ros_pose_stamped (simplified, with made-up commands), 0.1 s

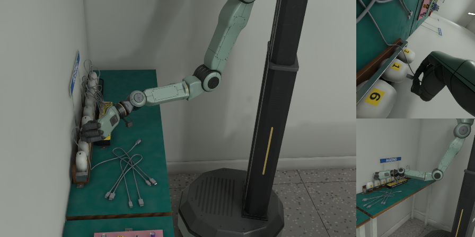R 638 472 130, 94 24 -26, -24 97 4, 0, tips 21 47 128, 25 64 132, 8 54 76, -13 52 68. Base. Camera 91 1732 1114, 11 -82 -56, -99 -16 4
pose: {position: {x: 0.6382, y: 0.4719, z: 0.1298}, orientation: {x: -0.083, y: 0.788, z: 0.087, w: 0.604}}
gripper: {position: 0.0000}
thumb: {thumb_x: 0.0215, thumb_y: 0.0474, thumb_z: 0.1284}
index: {index_x: 0.0248, index_y: 0.0644, index_z: 0.1315}
middle: {middle_x: 0.0084, middle_y: 0.0536, middle_z: 0.0760}
ring: {ring_x: -0.0133, ring_y: 0.0517, ring_z: 0.0680}
base: {forward: 0.0000, left: 0.0000, turn_left: 0.000}

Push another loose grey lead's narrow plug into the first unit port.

pose: {position: {x: 0.6382, y: 0.4720, z: 0.1307}, orientation: {x: -0.085, y: 0.788, z: 0.086, w: 0.604}}
thumb: {thumb_x: 0.0225, thumb_y: 0.0444, thumb_z: 0.1284}
index: {index_x: 0.0248, index_y: 0.0684, index_z: 0.1305}
middle: {middle_x: 0.0074, middle_y: 0.0536, middle_z: 0.0860}
ring: {ring_x: -0.0133, ring_y: 0.0507, ring_z: 0.0760}
base: {forward: 0.0002, left: 0.0000, turn_left: 0.000}
